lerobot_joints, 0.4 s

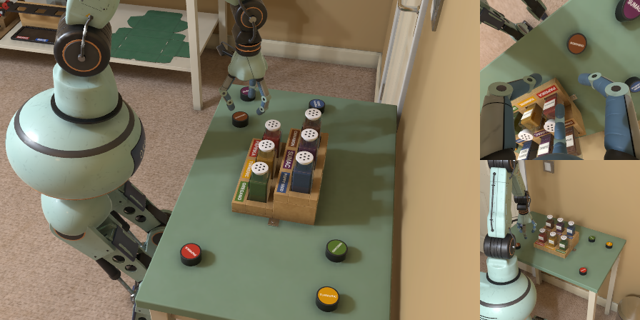R joints -8 13 131 -3 29 -5, 337 46 120, 0 -1 -100, 96 28 0, 66, tips 0 -41 147, 35 21 147, -36 20 147. Torso joints 275. Base. Camera 318 -1093 954, 0 74 -67, 100 0 0
{"j1.pos": -7.9, "j2.pos": 13.0, "j3.pos": 130.7, "j4.pos": -3.4, "j5.pos": 28.6, "j6.pos": -5.4, "grip.pos": 46, "thumb_x.pos": 0.0, "thumb_y.pos": -40.7, "thumb_z.pos": 146.6, "index_x.pos": 35.3, "index_y.pos": 20.7, "index_z.pos": 146.7, "middle_x.pos": -35.7, "middle_y.pos": 20.4, "middle_z.pos": 146.7, "t1.pos": 275.0, "forward.pos": 0.0, "left.pos": 0.0, "turn_left.pos": 0.0}

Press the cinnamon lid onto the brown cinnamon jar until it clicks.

{"j1.pos": -18.0, "j2.pos": 21.9, "j3.pos": 131.6, "j4.pos": -7.6, "j5.pos": 19.3, "j6.pos": 15.9, "grip.pos": 46, "thumb_x.pos": 0.0, "thumb_y.pos": -40.8, "thumb_z.pos": 146.6, "index_x.pos": 35.4, "index_y.pos": 20.8, "index_z.pos": 146.6, "middle_x.pos": -35.8, "middle_y.pos": 20.5, "middle_z.pos": 146.6, "t1.pos": 275.0, "forward.pos": 0.0, "left.pos": 0.0, "turn_left.pos": 0.0}
